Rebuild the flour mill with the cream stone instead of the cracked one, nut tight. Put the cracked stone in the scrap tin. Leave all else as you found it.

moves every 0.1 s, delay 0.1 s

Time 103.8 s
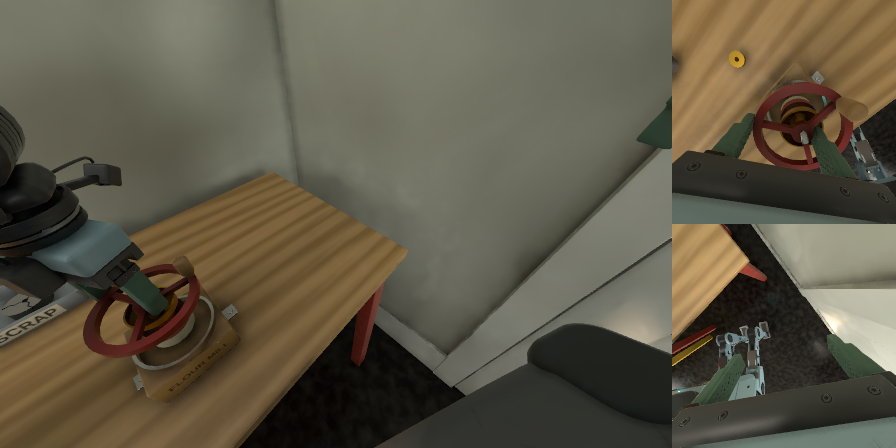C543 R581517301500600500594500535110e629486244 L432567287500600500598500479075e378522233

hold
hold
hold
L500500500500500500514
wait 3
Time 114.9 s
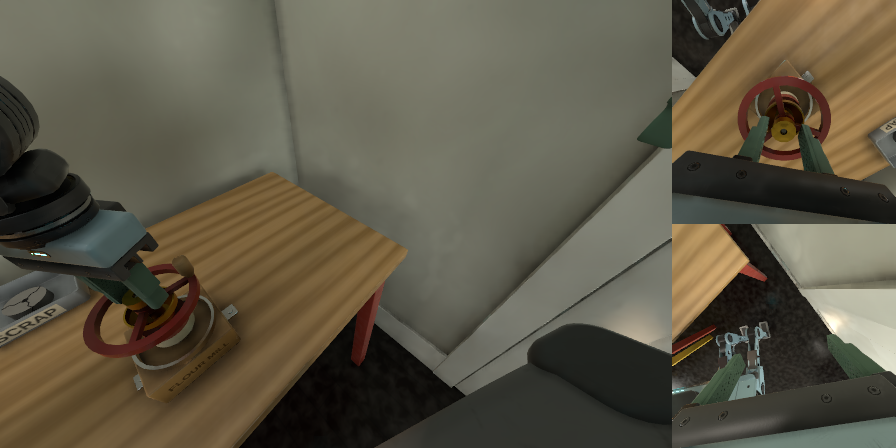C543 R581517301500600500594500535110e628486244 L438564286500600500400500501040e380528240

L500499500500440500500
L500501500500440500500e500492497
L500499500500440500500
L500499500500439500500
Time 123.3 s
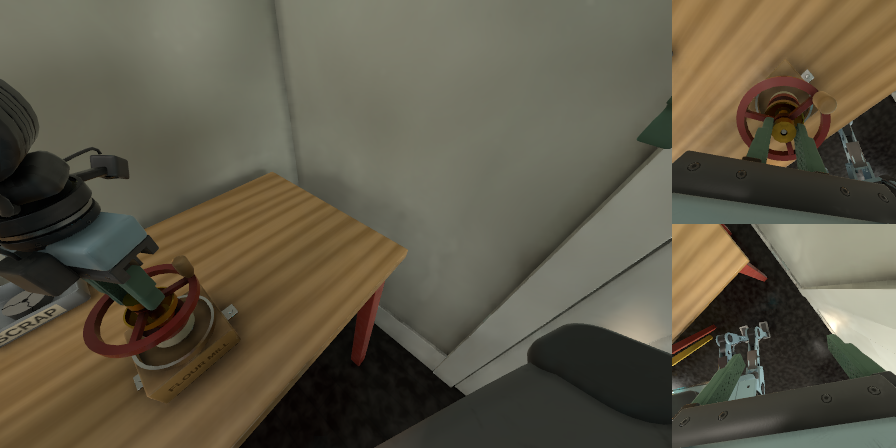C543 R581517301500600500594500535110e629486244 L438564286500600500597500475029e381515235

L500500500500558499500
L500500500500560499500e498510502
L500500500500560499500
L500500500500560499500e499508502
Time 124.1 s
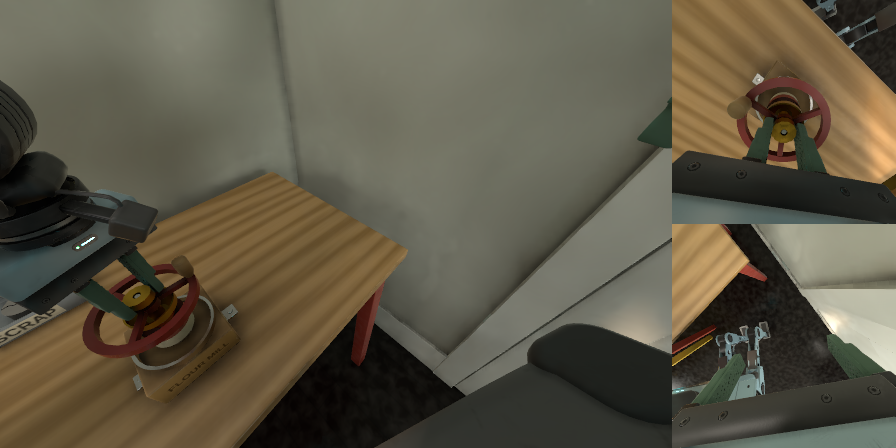C543 R581517300500600500594500535110e629486244 L438564286500600500458500409029e380522237

L500500500500561500500
L500500500500560500500e500508503
L500500500500560499500
L500500500500561499500
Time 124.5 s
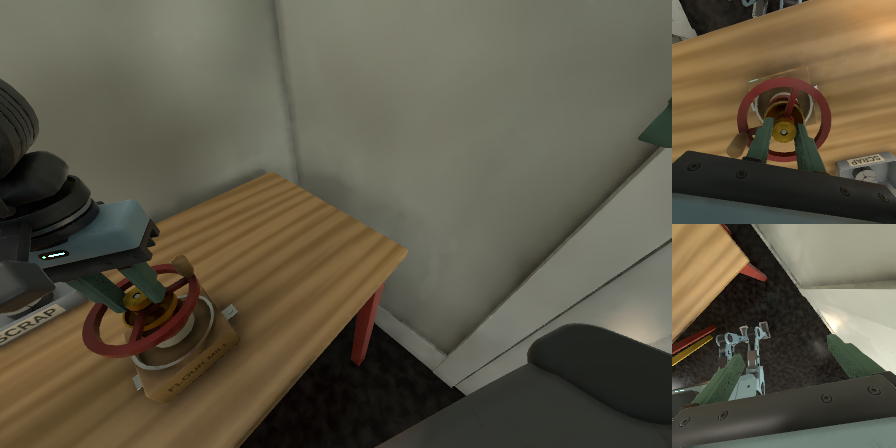C543 R581517300500600500594499535110e629486244 L438564286500600500403500476029e380525238

L500500500500560499500e500507502
L500500500500542499500
L501500500500518499500
hold
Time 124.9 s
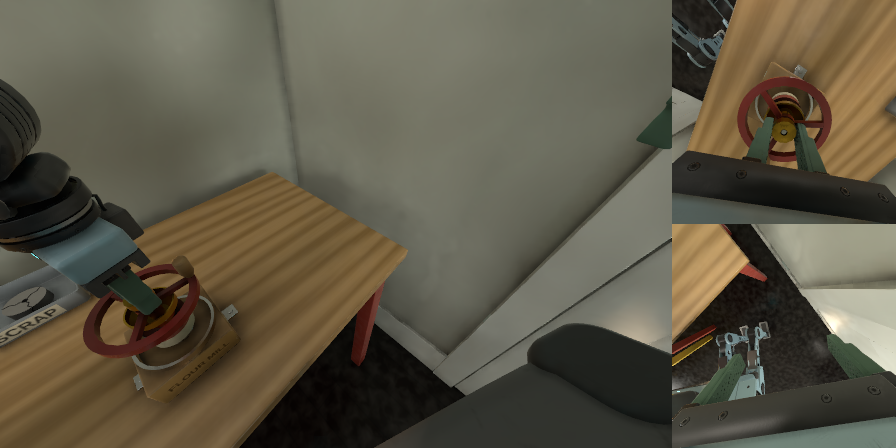C543 R581517301500600500594500535110e629486244 L438564286500600500411500545029e380528239

hold
L500500500500475500511e499484494
L500500500500450500500
L500499500500441500500e500486495
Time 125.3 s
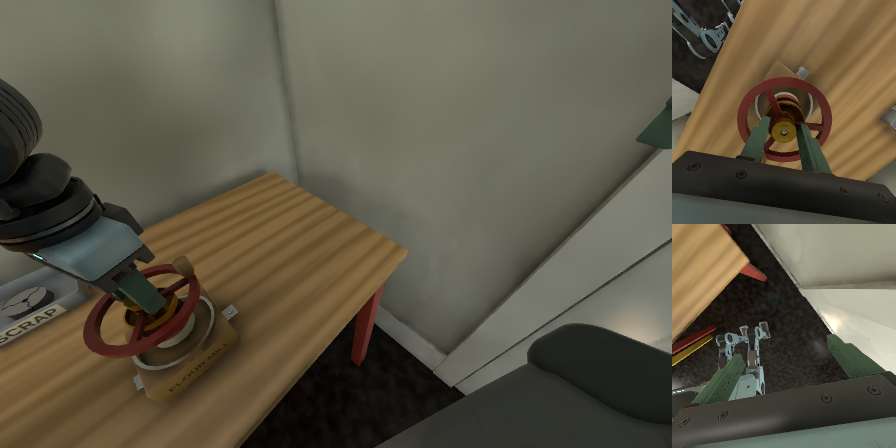C543 R581517301500600500594500535110e629486244 L438564286499600500403499523040e380526239

L500500500500440500500
L500500500500440500500
L500500500500440500500e500492497
L500500500500440500500
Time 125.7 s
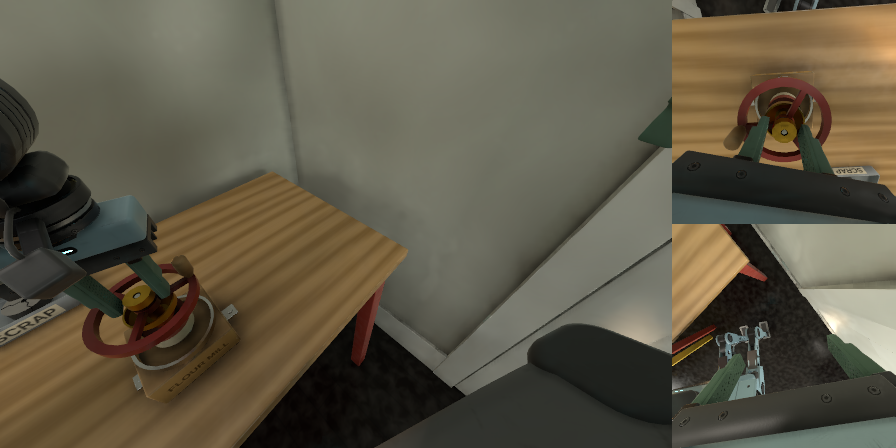C543 R581517300500600500594500535110e629486244 L438564286500600500421500439040e380521237

L499500500500439500500e501489496
L500500500500439500500
L500500500500440500500
L500500500499444500500
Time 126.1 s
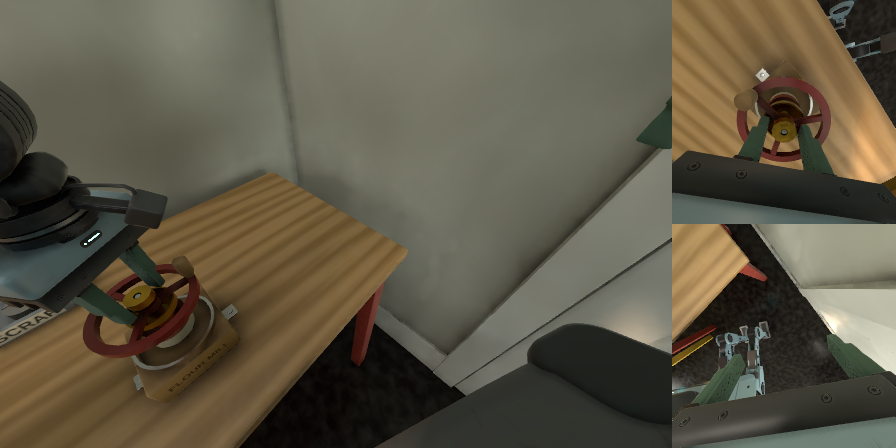C543 R581517301500600500594500535110e629486244 L438564286500600500499500400040e381517236

L500500500499446500500
L500500500500445501500
L500500500500442501500
L500500500500440500500e502490497
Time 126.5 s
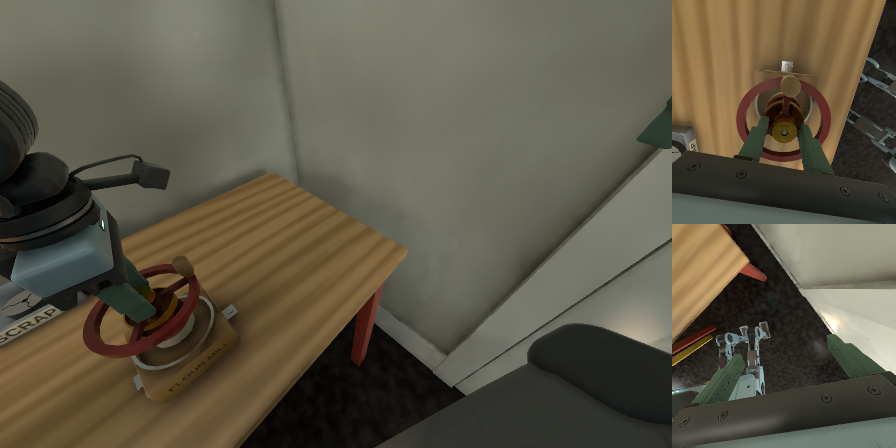C543 R581517301500600500594500535110e629486244 L438564286500600500573500431040e381515235

L500500500500440500500
L500500500500440501500
L500500500499440501500e503489497
L500500500500440500500
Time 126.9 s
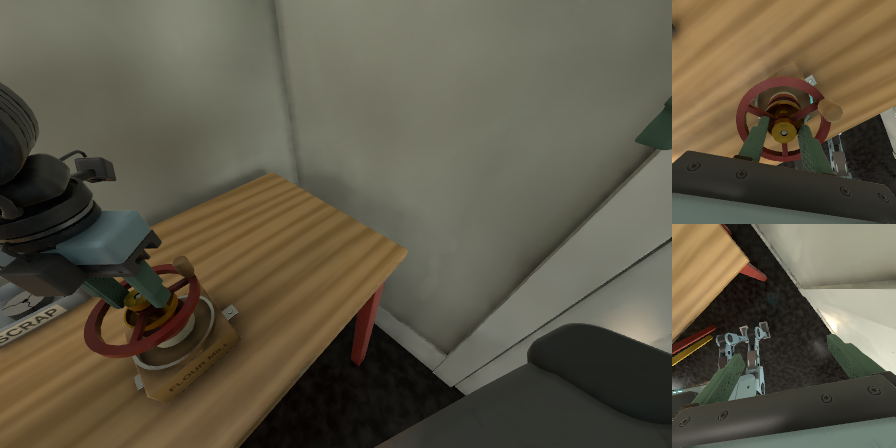C543 R581517301500600500594499535110e629486244 L438564286500600500599500514040e382511234

L500500500500440500500
L499500500500440501500e504487496
L500499500499440501500
L500499500499440500500
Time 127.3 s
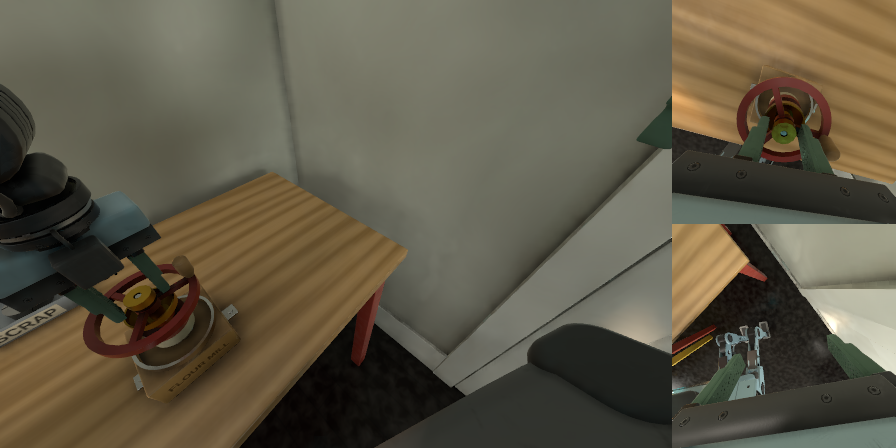C543 R581517301500600500594499535110e629486244 L438564286500600500552500586040e383506232

L500500500500441500480e505487496
L500500500500475500500e501497499
L500500500500523500500
L500500501500552500500
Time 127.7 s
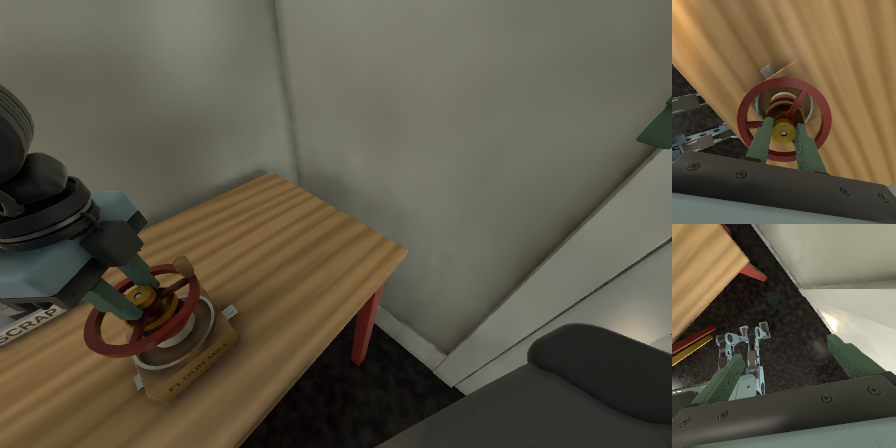C543 R581517301500600500594499535110e629486244 L438564286500600500501500600029e385502231

L500500500501560500500
L500500500500561499500e496511503
L501500500500561499500
L501500500500560499500
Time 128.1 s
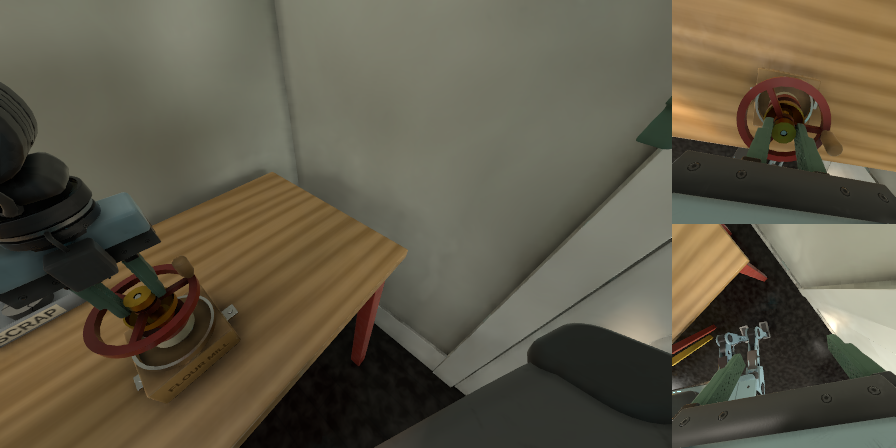C543 R581517301500600500594500535110e629486244 L438564286500600500578500563029e383508233

L500500500500560499500e497510502
L500500500500560499500
L500500499500560499500
L500500499500561499500e497510502
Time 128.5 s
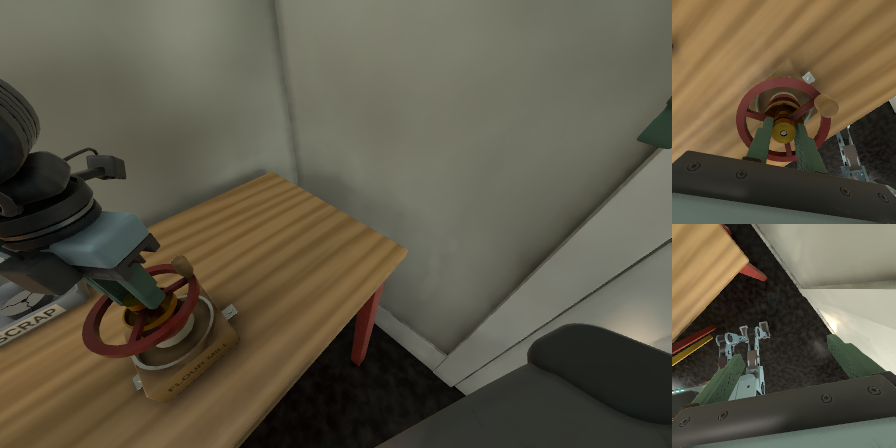C543 R581517301500600500594500535110e628486244 L438564286499600500598501479029e382512235

L500500499500561499500
L500500500500560499500
L499500500500560499500e498510502
L499500500500560499500
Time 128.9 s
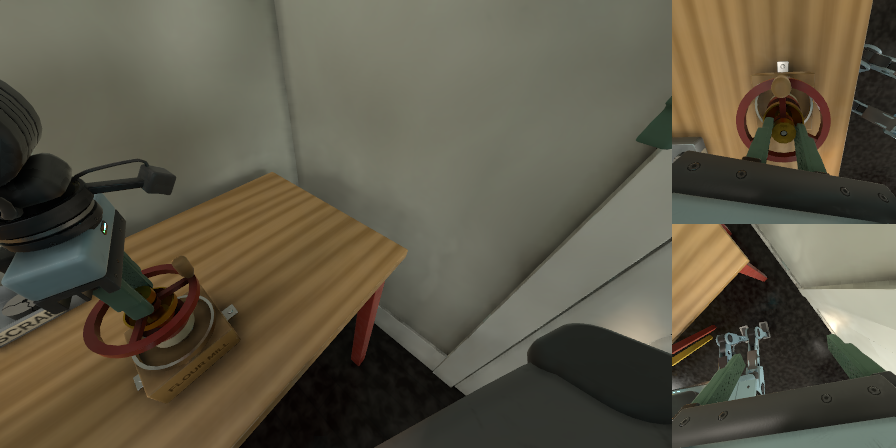C543 R581517301500600500594500535110e629486244 L438564286499600500544501410029e381518236

L499500500500560499500e500506502
L499500500500560499500
L499500500500561500500
L499500501500560500500e500507503
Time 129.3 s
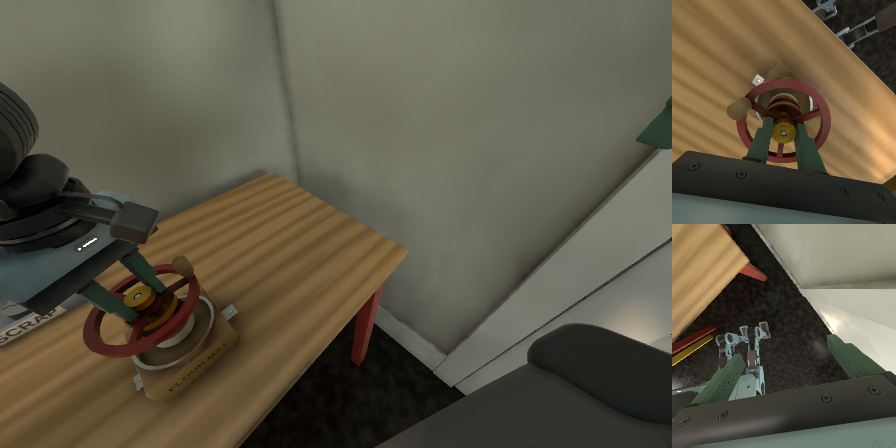C543 R581517301500600500594500535110e628486244 L438564286500600500458500409029e380521237

L499500501500560500500
L500500501500560500500
L500500501500561499500e500509503
L500500501501561499500
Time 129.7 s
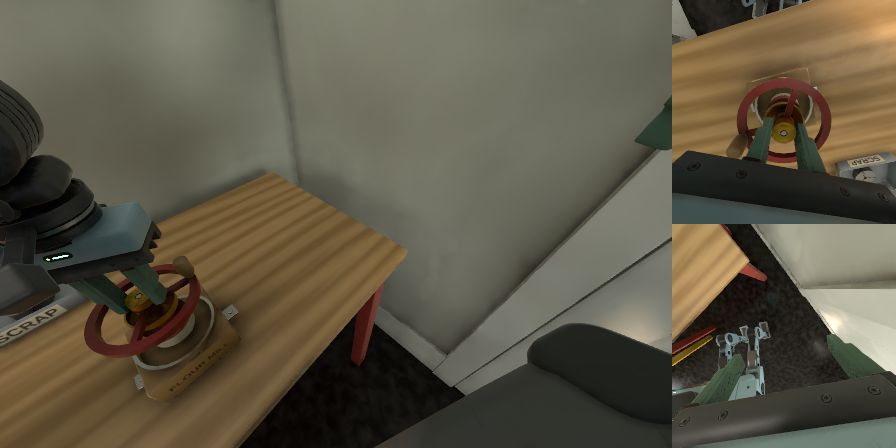C543 R581518301500600500594500535110e629486244 L438564286500600500403500476029e380525238

L500500501501559499500e501505502
L500500501500542499500
L501500501500519499500
hold
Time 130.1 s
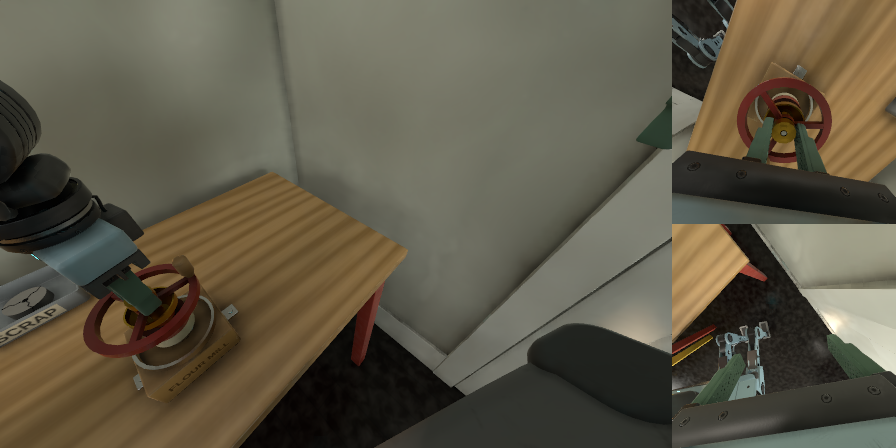C543 R581517301500600500594500535110e629486244 L438564286500600500411500545029e380527239

hold
L501500501500474500511e500484495
L501500501500449500500
L500500500500440500500
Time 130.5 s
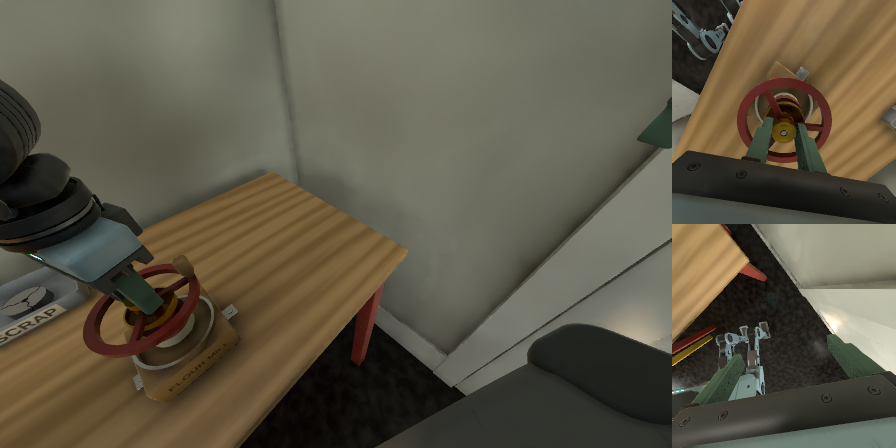C543 R581517300500600500594499535110e629486244 L438564286499600500403499524037e380525238

L500500500500440500500e500489496
L500500500500440500500
L500499500500439500500
L500500500500439500500e501491497
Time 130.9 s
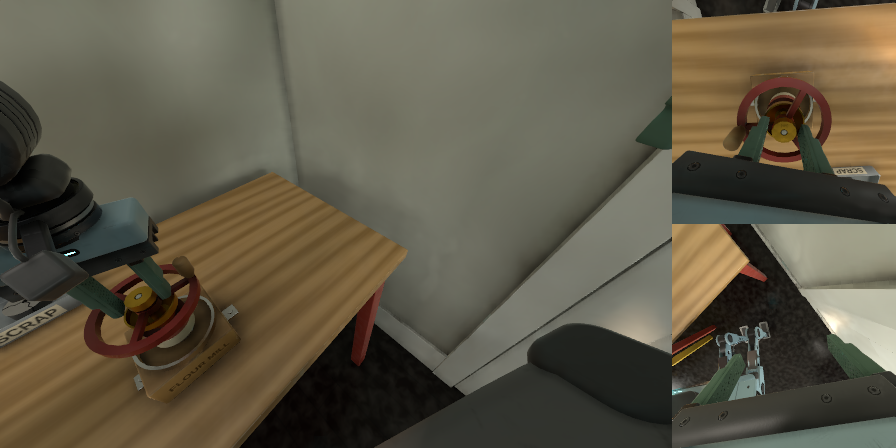C543 R581517301500600500594499535110e629486244 L438564286500600500421500439040e380520237

L500500500500440500500
L500500500500440500500
L500500500500440500500
L500500500499443500500
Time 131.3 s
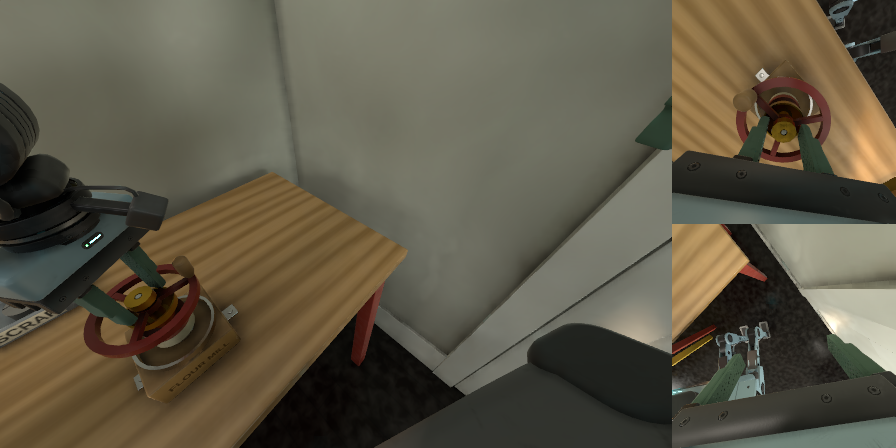C543 R581517301500600500594500535110e629486244 L438564286500600500498500400040e381517236

L500500500499446500500
L500500500500445501500
L500500500500442501500e502490497
L500500500500441501500
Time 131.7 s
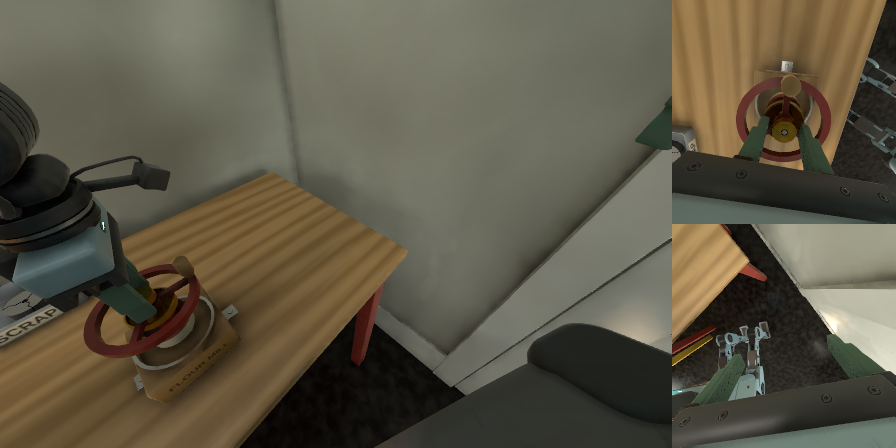C543 R581517301500600500594500535110e629486244 L438564286500600500573500431040e381515235

L500500500500440500500e503488496
L500500500500440500500
L500500500500440500500
L500500500499440501500e503489497
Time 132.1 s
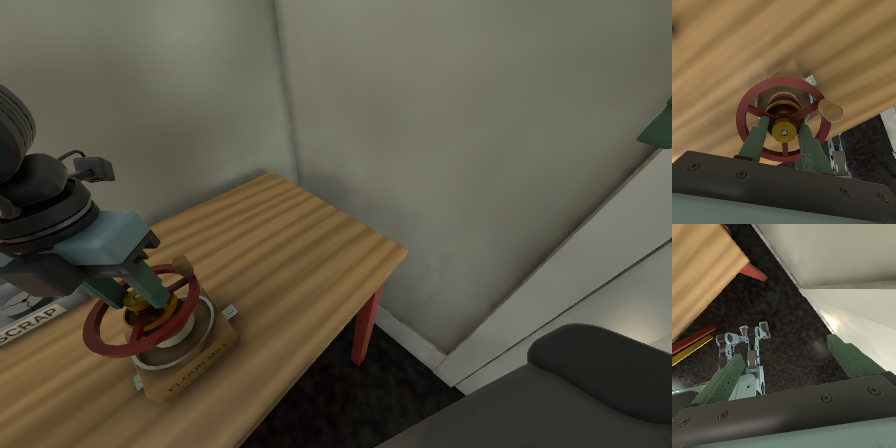C543 R581517301500600500594500535110e629486244 L438564286500600500599500513040e382510233

L500500500499439501500
L500499501500439501500e505486496
L500500500500440500500
L500500500500440500500
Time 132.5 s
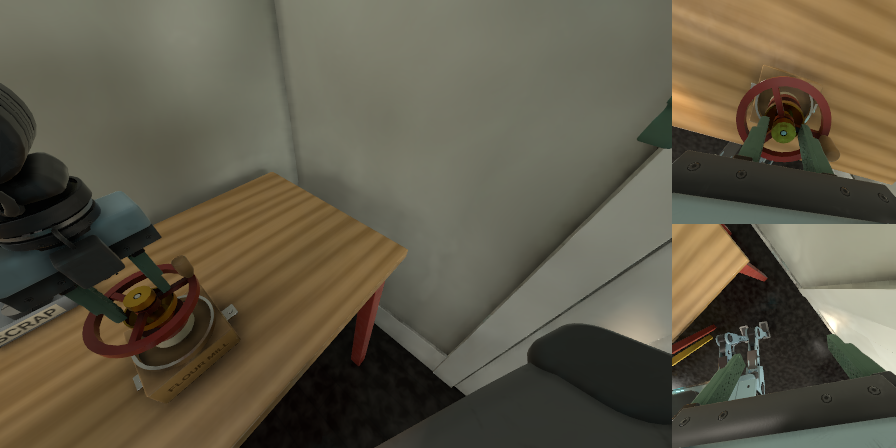C543 R581517300500600500594500535110e629486244 L438564286500600500551500586040e384505232

L500500500500441501480e506487497
L500500500500476501500e498506503
L500500500500524500500e490526508
L500500500500552499500
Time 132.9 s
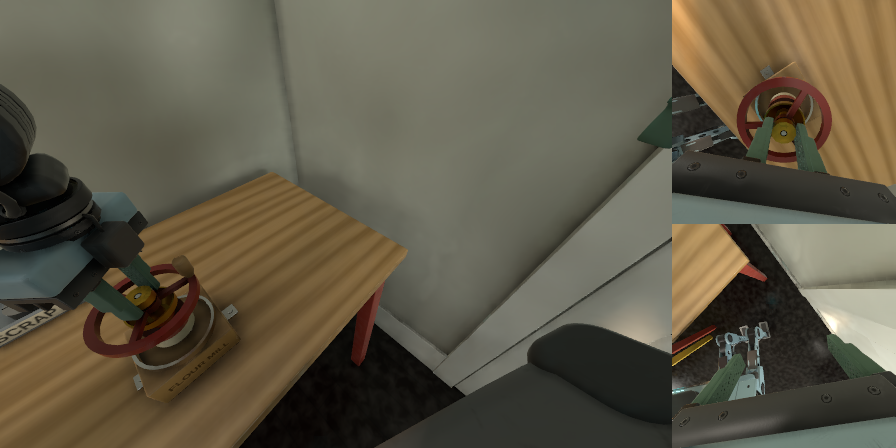C543 R581517301500600500594500535110e628486244 L438564286499600500501500600029e385503231

L500500500500560499500
L501500500500561499500
L501500500500561499500e497511503
L500500500500561499500
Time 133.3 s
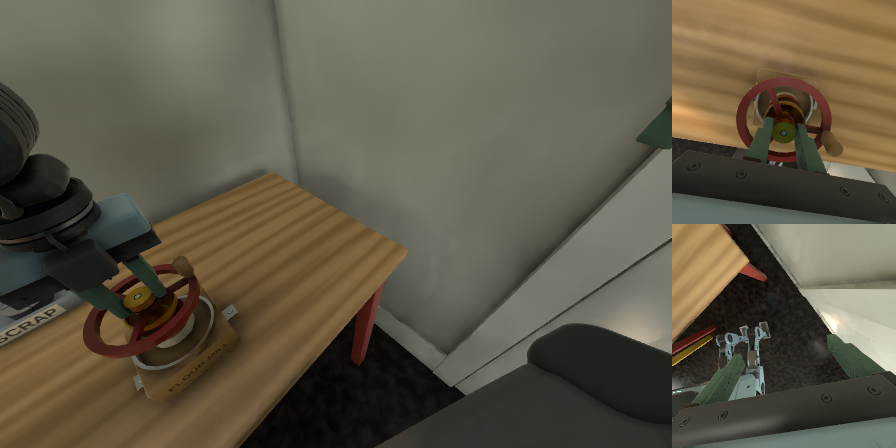C543 R581517301500600500594500535110e629486244 L438564286500600500578500563029e382512234

L500500500500560499500e498508502
L500500499500558499500
L500500499500555499500e499505501
L500500499500555499500
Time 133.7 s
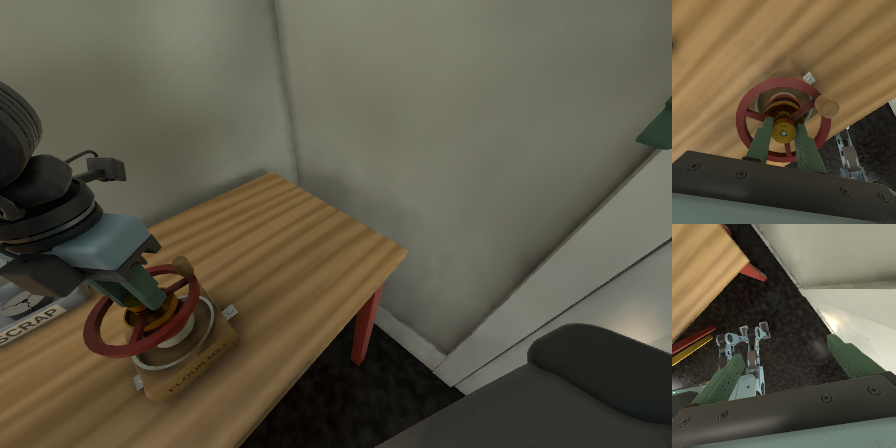C543 R581517301500600500594500535110e629486244 L438564286499600500598501481029e381515235

L500500499500557499500e499505501
L500500499500559499500
L499500499500560499500
L499500499499560499500e499508502
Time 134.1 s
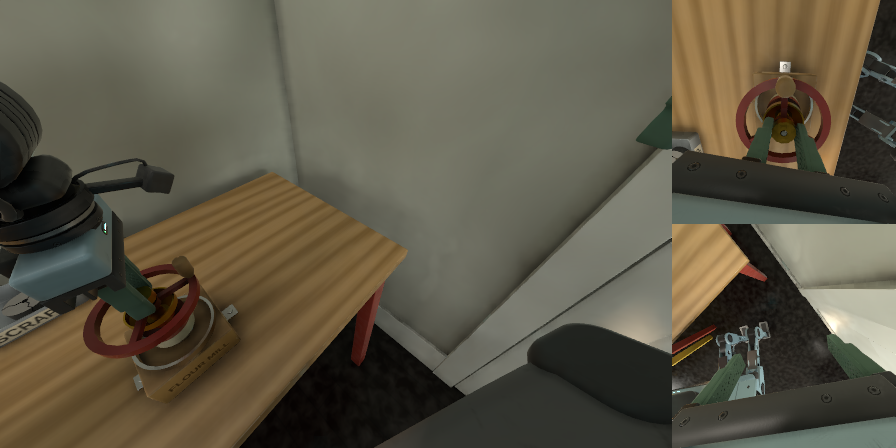C543 R581517301500600500594500535110e629486244 L438564286500600501550501413029e381518236

L499500500499560499500
L499500500500560500500
L499500500500560500500e500508503
L499500500500561500500
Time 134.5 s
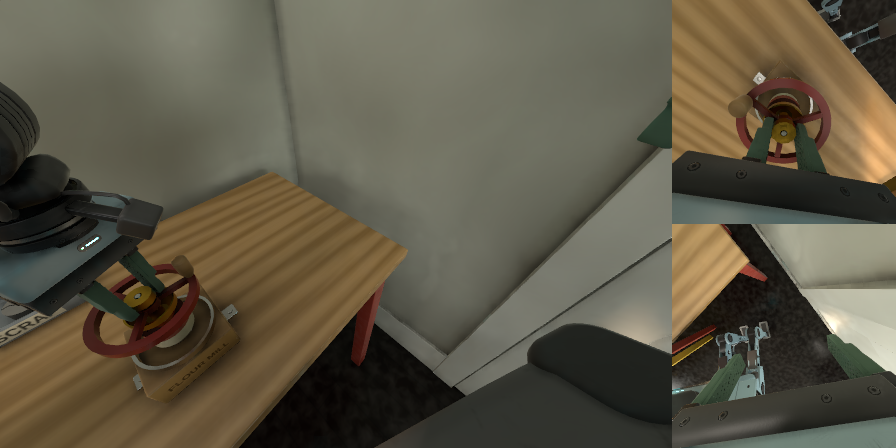C543 R581517300500600500594500535110e628486244 L438564286500600500464500407029e380522237

L499500500500561500500
L500500500500560499500e500506502
L500500500500560499500
L500500500500553500500
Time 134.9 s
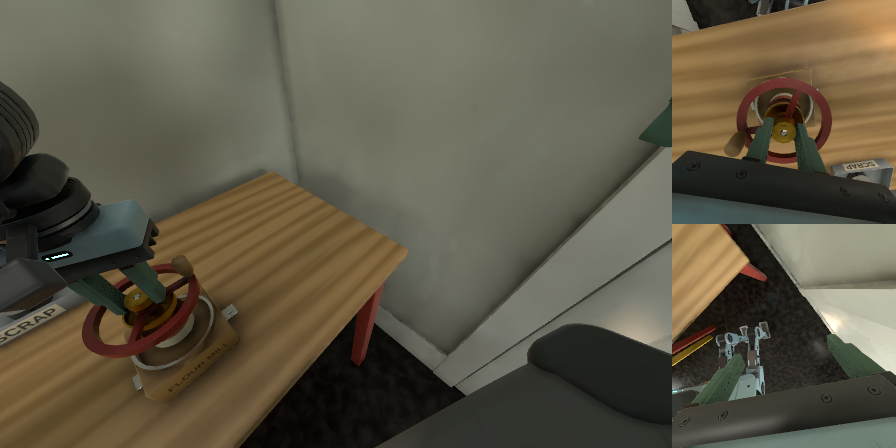C543 R581517300500600500594499535110e629486244 L438564286500600500405500469029e380525238

L500500500500538500500
L500500500500485500500
hold
hold
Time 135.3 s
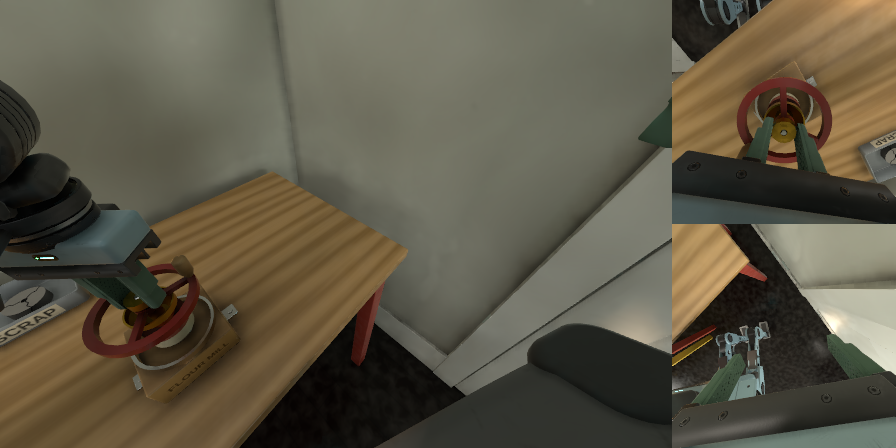C543 R581517300500600500594500535110e629486244 L438564286500600500401500487029e380527239

hold
hold
L500500500500507500500e500497499
L500500500500514500500
L500500500500519499500
